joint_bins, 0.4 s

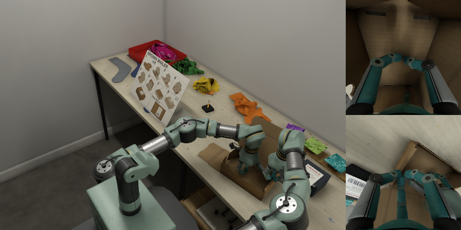R joints 118 21 -109 64 -97 106 87, 616 -146 102, 7 8 -99, -16 98 6, 6, tips 0 -14 147, 10 6 146, -7 -3 145. L joints 101 0 -91 54 -119 112 61, 614 -29 18, 7 -4 -100, 72 69 2, 73, tips 0 8 145, 14 -4 146, -102 -44 128. Torso joints 150. Base. Camera -149 -433 984, 48 61 -63, 80 -60 3

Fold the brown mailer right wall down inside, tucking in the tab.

128 128 128 128 128 128 128 7 128 128 128 128 128 128 128 128 128 128 128 128 128 128 128 128 147 128 131 130 123 118 128 135 123 131 128 128 128 128
